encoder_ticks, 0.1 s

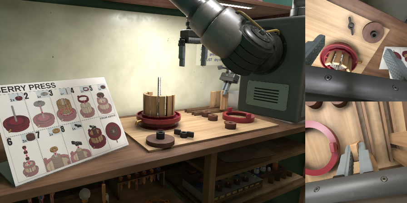R joints 108 51 -117 83 -61 28 -132, 581 -385 936, 8 37 -93, 98 -20 0, 11. L joints 133 24 -91 128 -76 40 -160, 363 133 1132, 0 0 -100, 0 100 0, 110. Torso joints 692. Base. Camera -278 831 1169, 77 -60 -20, -61 -79 2
3272,2632,714,2992,1350,2367,546,11,3560,2316,1011,3508,1184,2508,223,110,692,0,0,2048

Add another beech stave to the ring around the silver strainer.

3320,2601,717,3015,1339,2378,618,0,3562,2318,1011,3506,1183,2510,220,110,691,0,0,2048
